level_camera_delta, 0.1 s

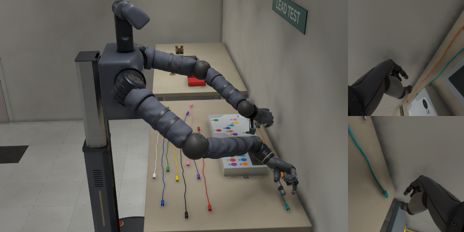R 415 931 1260, 5 63 -78, 100 -5 2, 10, tips 15 29 124, 15 64 125, 6 44 75, -10 40 66, -22 39 60. L 410 897 1741, 2 75 66, -100 5 -2, 10, tips 15 -29 124, 15 -65 125, 6 -44 74, -10 -40 66, -22 -39 60. Base. Camera 1008, -1 43 90, 100 2 0

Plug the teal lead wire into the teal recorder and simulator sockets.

R500523500500500500501t499500500i500501500m500500500r500500501l501500501 L500500500500500500501i500500500m500500501r500500501l500500500 B500500500
